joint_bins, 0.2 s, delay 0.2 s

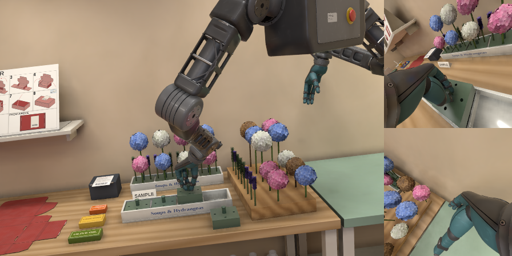R joints -37 20 39 136 49 -96 31, 249 -395 340, -25 49 -84, 77 -43 -48, 96, tips 15 -12 123, 21 106 124, 4 106 125, -13 107 122. L joints 18 41 -71 93 -12 -55 91, 428 196 92, 5 0 -100, -99 -16 -5, 4, tips 15 -36 125, 24 -54 126, 6 -56 126, -10 -42 56. Torso joints 764. Base. Camera -634 1067 617, 74 -64 -21, -67 -74 -11

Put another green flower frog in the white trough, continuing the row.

128 128 128 128 128 128 128 255 128 128 128 128 128 128 128 128 128 128 128 128 126 128 128 126 126 130 130 0 128 128 128 128 128 128 128 128 128 128 128 128 128 128 128 128
